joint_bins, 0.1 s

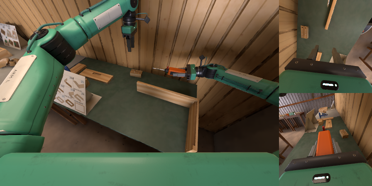R joints 78 62 -92 91 -13 44 -94, 655 -247 1051, 27 93 -24, 96 -28 0, 42. L joints 100 10 -80 56 92 -105 -59, 724 47 1189, -1 1 -100, -96 28 1, 48. Torso joints 672. Base. Head 0 50. Camera 135 -4 1458, 64 0 -77, 0 -100 0

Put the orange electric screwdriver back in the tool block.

128 129 128 128 128 128 128 74 128 128 128 128 128 128 129 111 128 141 138 139 128 128
